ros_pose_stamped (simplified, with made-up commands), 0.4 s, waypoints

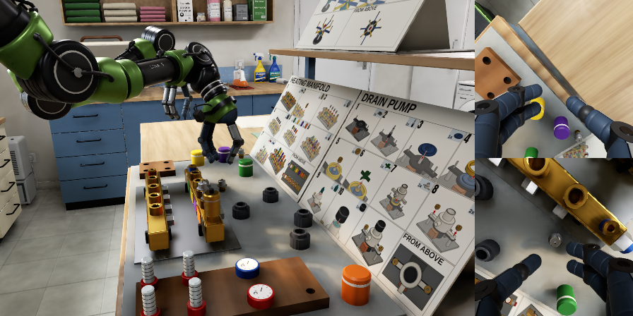R 579 119 106, 0 0 -100, -69 72 0, 28, tips 0 -23 145, 12 22 147, -12 22 146. L 514 449 160, 0 0 -100, 72 70 -1, 28, tips 0 23 145, 12 -22 146, -12 -22 146. Base. Camera 404 -755 377, 23 93 -30, 97 -25 -2
right_pose: {position: {x: 0.5794, y: 0.1191, z: 0.1056}, orientation: {x: -0.372, y: 0.928, z: -0.002, w: 0.000}}
right_gripper: {position: 0.0283}
right_thumb: {thumb_x: 0.0000, thumb_y: -0.0233, thumb_z: 0.1453}
right_index: {index_x: 0.0115, index_y: 0.0224, index_z: 0.1471}
right_middle: {middle_x: -0.0115, middle_y: 0.0219, middle_z: 0.1464}
left_pose: {position: {x: 0.5137, y: 0.4491, z: 0.1599}, orientation: {x: -0.390, y: -0.921, z: 0.003, w: 0.000}}
left_gripper: {position: 0.0276}
left_thumb: {thumb_x: 0.0000, thumb_y: 0.0229, thumb_z: 0.1454}
left_index: {index_x: 0.0115, index_y: -0.0218, index_z: 0.1464}
left_middle: {middle_x: -0.0115, middle_y: -0.0218, middle_z: 0.1464}
base: {forward: 0.0000, left: 0.0000, turn_left: 0.000}

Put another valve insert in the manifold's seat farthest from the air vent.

right_pose: {position: {x: 0.5796, y: 0.1198, z: 0.0641}, orientation: {x: -0.373, y: 0.928, z: -0.002, w: 0.000}}
right_gripper: {position: 0.0263}
right_thumb: {thumb_x: 0.0000, thumb_y: -0.0213, thumb_z: 0.1453}
right_index: {index_x: 0.0115, index_y: 0.0194, index_z: 0.1466}
right_middle: {middle_x: -0.0115, middle_y: 0.0200, middle_z: 0.1464}
left_pose: {position: {x: 0.5140, y: 0.4492, z: 0.1598}, orientation: {x: -0.390, y: -0.921, z: 0.002, w: 0.000}}
left_gripper: {position: 0.0279}
left_thumb: {thumb_x: 0.0000, thumb_y: 0.0228, thumb_z: 0.1459}
left_index: {index_x: 0.0115, index_y: -0.0216, index_z: 0.1468}
left_middle: {middle_x: -0.0115, middle_y: -0.0216, middle_z: 0.1468}
base: {forward: 0.0002, left: 0.0001, turn_left: 0.001}
